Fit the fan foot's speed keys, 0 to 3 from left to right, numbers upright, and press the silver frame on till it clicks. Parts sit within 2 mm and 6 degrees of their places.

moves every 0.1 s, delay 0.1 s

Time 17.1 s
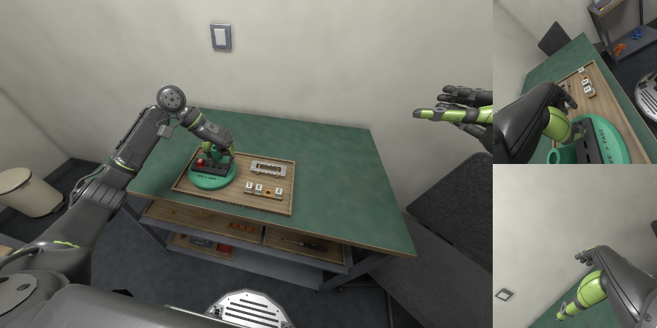C547 R584542323442519579580497560096t515488623i521606624m504606625r487607622l472604602e626589230 L480603342502600497401502515020t515478624i516429625m507456574r490460566l478460560e414593302

L515499491506535506500e512468521
L515499491504534505500e514468519
L515499491503534504500e518469518
L515499491501535503500e522469517
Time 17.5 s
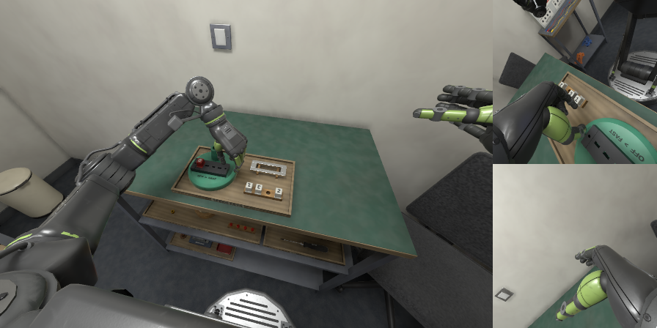C547 R584541323442519579580497560096t515488623i521606624m504606625r487607622l472604602e626589230 L487603339493600507422490562020t515478624i516429625m507456574r490460566l478460560e420580311

L516500490499536502500e525470515
L516501490498536501500e528472513
L517504491496536500500e532473511
L517506491495535500500e536477509
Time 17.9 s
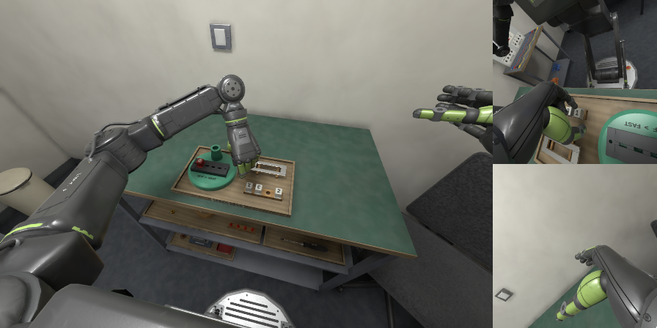C547 R584542323442519579580497560096t515488623i521606624m504606625r487607622l472604602e626589230 L494604335494599510464489593020t515478624i516429625m507456574r490460566l478460560e430567318

L515511492494533499500e535481506
L512515493493530498500e531485503
L506515496495520498500e520490501
L501511498498511498500e509497500
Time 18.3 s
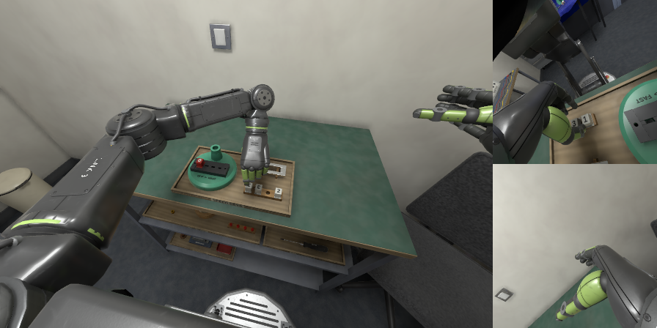C547 R584541323442519579580497560096t515488623i521606624m504606625r487607622l472604602e626589230 L501609332498600502512498599020t515478624i516429625m507456574r490460566l478460560e444559321

L498506499e505500501
hold
L499499499500500500500
hold
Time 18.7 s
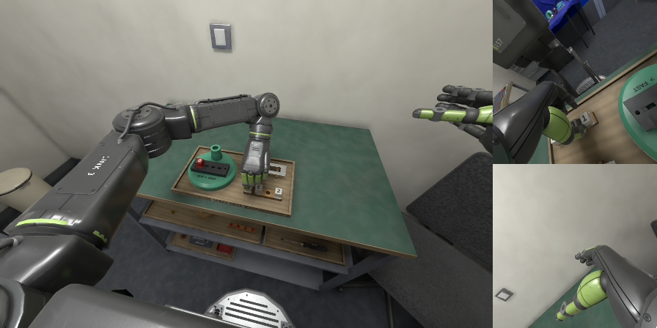C547 R584542323442519579580497560096t515488623i521606624m504606625r487607622l472604602e626589230 L501612332500600500522500598020t515478624i516429625m507456574r490460566l478460560e446558321

L499500499
L499504499
L498509499e501499500
L498513499500499500500e501498500
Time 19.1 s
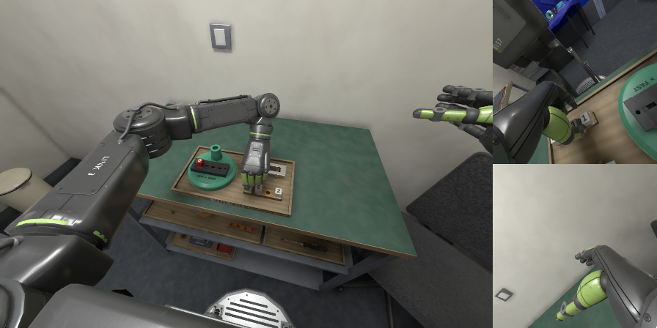C547 R584542323442519579580497560096t515488623i521606624m504606625r487607622l472604602e626589230 L501613332500600500522500597020t515478624i516429625m507456574r490460566l478460560e446558321

L499514499e500501499
L499512499
L499507499
L499504499
